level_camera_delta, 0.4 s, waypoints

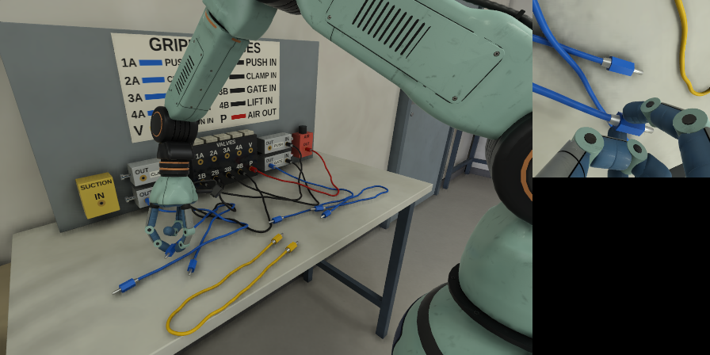R -198 353 492, -3 95 -31, -12 -31 -94, 21, tips 0 28 100, 12 4 142, -15 4 144. Base. Camera 413, 0 37 93, 100 1 0

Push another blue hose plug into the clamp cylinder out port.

R419453533481565508485t500500501i486499493m515498493 B500500500
